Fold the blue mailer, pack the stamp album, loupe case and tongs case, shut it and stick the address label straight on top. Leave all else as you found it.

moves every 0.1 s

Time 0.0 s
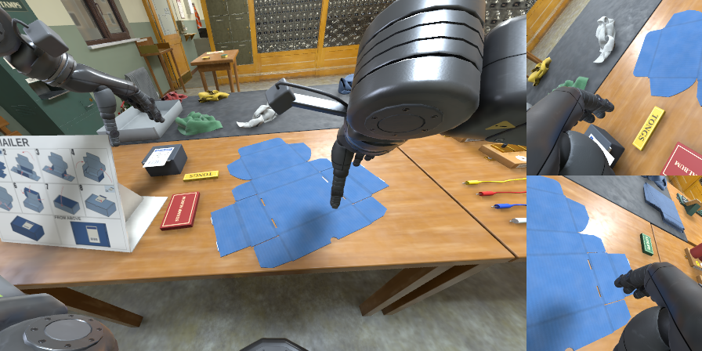C542 R528561310500600500540500592096t515488623i521606624m504606625r487607622l472604602e592519257 L421545343500600500460500408096t515512623i521394624m504394625r487393622l472396602e369544276 E524532

R501499499 L501498499
R500496498 L501495498
R500489497501500500500e498494499 L500489497501500500500e498490496
R500481497e497487497 L499481496e497478491
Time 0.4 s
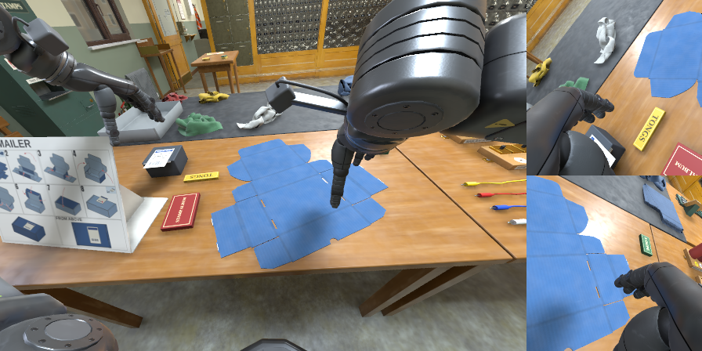C542 R528560311500600500540500592096t515488623i521606624m504606625r487607622l472604602e592521258 L422544344500600500460500408096t515512623i521394624m504394625r487393622l472396602e370544277 E524532

R500474497e496480495 L499473496e497466487
R500473497e496480495 L500472497e498461487
R501473499e496479495 L501473499e498462488
R501476500e496479495 L501476500e498466490
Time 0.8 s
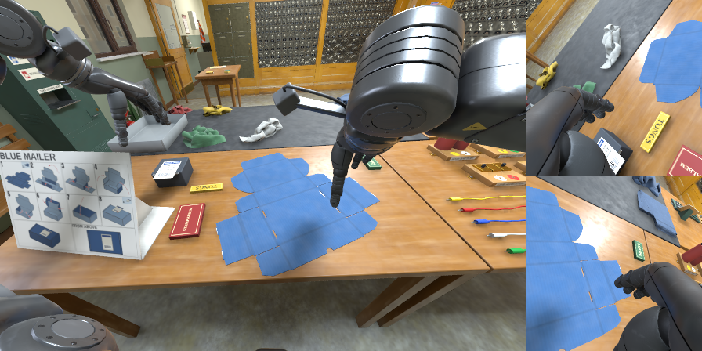C539 R531560316500600501540499592096t515488623i521606624m504606625r487607622l472604602e594524261 L424544350500600501460501408096t515512623i521394624m504394625r487393622l472396602e372540278 E524532

R501479500e496479495 L501479500e498470492
R501479499e496479495 L501478500e499469492
R501479499e497480496 L501478500e499471493
R501479499e497480496 L502478500e499471494
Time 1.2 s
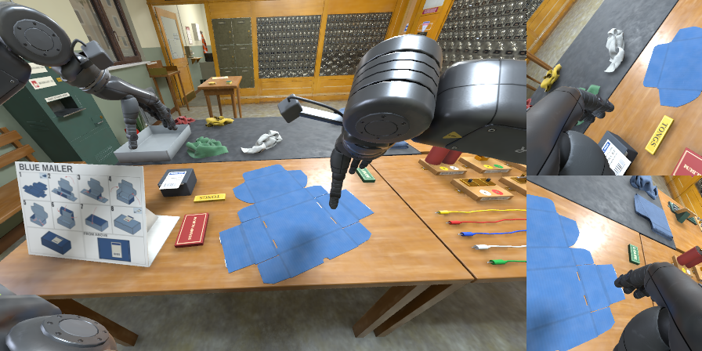C537 R533562321500600501540499592096t515488623i521606624m504606625r487607622l472604602e595525264 L427546355500600500460500408096t515512623i521394624m504394625r487393622l472396602e374537280 E524532

R501479500e497480497 L502479500e499471495
R501480500e497479497 L501479500e499471495
R501483500e498481498 L501482500500500500500e499474496
R502489500499500500500e498487499 L501489500e499483498
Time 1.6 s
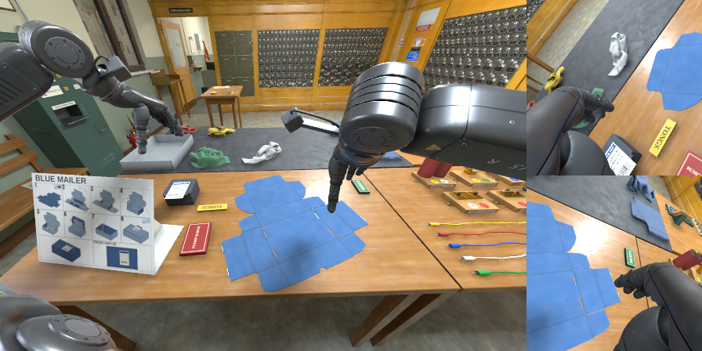C535 R535565326500600500540500592096t515488623i521606624m504606625r487607622l472604602e596528266 L429549359500600500460500408096t515512623i521394624m504394625r487393622l472396602e375535282 E524532

R502496501 L502496500e500493500
hold
L501498500500500500500
hold
